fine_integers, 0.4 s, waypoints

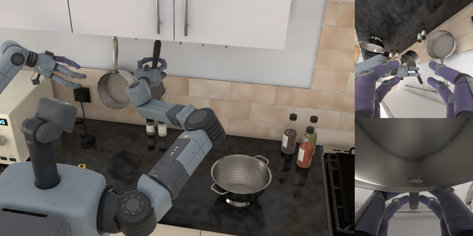R 939 -68 410, 100 0 -3, 0 100 0, 0, tips 22 -8 173, 22 8 174, -22 20 174, -22 -19 174. L 710 198 446, 50 -68 -55, 81 59 1, 69, tips 22 44 176, 22 -44 176, -22 -45 176, -22 44 176. Camera -757 -524 1274, 82 17 -55, 20 -98 0
93903,-6798,41026,24,15960,-45,0,2206,-839,17349,2211,780,17352,-2211,1978,17431,-2211,-1945,17375,71001,19755,44640,9992,19563,-5335,6925,2202,4423,17616,2211,-4422,17582,-2211,-4467,17597,-2211,4415,17583

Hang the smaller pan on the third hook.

96358,-6957,39849,-6,13583,-82,0,2154,158,16855,2311,-600,16702,-2111,-1417,15634,-2111,944,16003,70997,19718,44649,9998,19559,-5339,6968,2203,4434,17617,2211,-4400,17590,-2211,-4443,17593,-2211,4388,17572
